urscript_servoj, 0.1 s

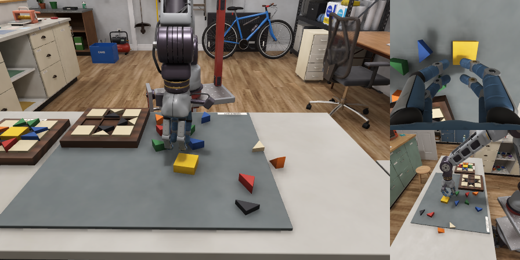R joints 14 29 101 -1 50 12, 838 -136 72, -1 -1 -100, 90 -43 0, 19, tips 18 -18 147, 18 17 146, -18 18 146, -18 -18 146. Torso joints 345. Camera 1404 -242 443, -83 22 -50, 26 97 0
servoj([0.2453, 0.5068, 1.7697, -0.0120, 0.8693, 0.2050])
rq_move(217)
set_thumb([0.018, -0.018, 0.147])
set_index([0.018, 0.017, 0.146])
set_middle([-0.018, 0.018, 0.146])
set_ring([-0.018, -0.018, 0.146])
set_torso([0.345])

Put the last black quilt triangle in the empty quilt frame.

servoj([0.1787, 0.6021, 1.6009, -0.0065, 0.9359, 0.2942])
rq_move(216)
set_middle([-0.018, 0.017, 0.146])
set_ring([-0.018, -0.017, 0.146])
